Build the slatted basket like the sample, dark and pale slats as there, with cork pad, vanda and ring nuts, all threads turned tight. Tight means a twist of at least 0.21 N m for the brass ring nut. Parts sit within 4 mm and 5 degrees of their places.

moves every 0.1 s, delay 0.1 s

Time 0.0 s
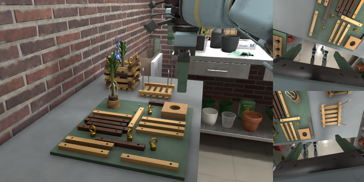C521 R535537490500600500517500598110e602506520 L529547390500600500518500598110e555505319

hold
B500499500
B502496499
B504492498
B505489498
B506485497
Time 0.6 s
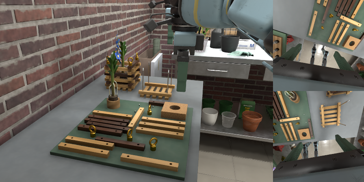C521 R535537492500600500518500598110e602506522 L529547392500600500518500598110e554505321

B508481496
B510478495
B511475495
B512472495
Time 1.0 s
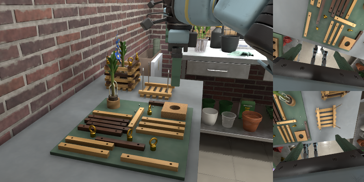C521 R534537502500600500519500598110e601506531 L527547402500600500519500598110e552505330

B513469494
B514468493
B515466493
B515464493
